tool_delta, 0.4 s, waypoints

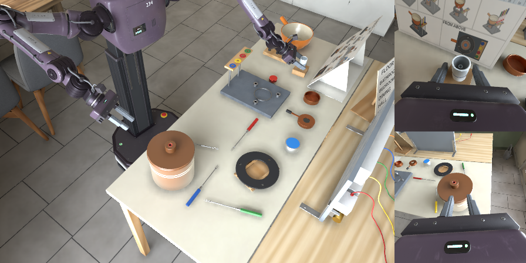R -249 879 738, 76 59 -28, -35 0 -94, 32. L 567 1127 1356, 83 53 -21, -24 0 -97, 60. Base. Camera 1987, 0 78 62, 100 0 0

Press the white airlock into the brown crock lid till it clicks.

R500500500500500500500 L500500500499499500463 B500501500
